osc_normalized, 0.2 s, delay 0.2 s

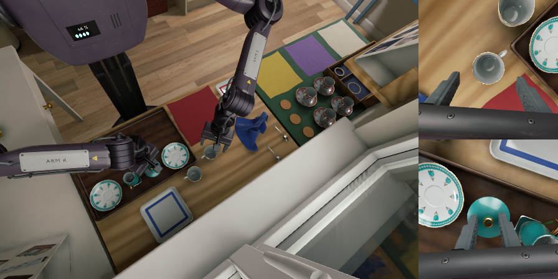R 397 -62 78, 16 7 -98, 43 -90 0, 30. L 458 191 115, 12 -13 -98, -76 -65 -1, 84. Base. Camera 621 -41 886, -24 28 -93, 54 83 12

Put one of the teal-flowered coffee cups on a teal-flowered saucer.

[0.001, 0.001, 0.033, 0.000, 0.000, 0.000, 0.45, 0.000, 0.000, 0.000, 0.000, 0.000, 0.000, -0.53, 0.000, 0.000, 0.000]
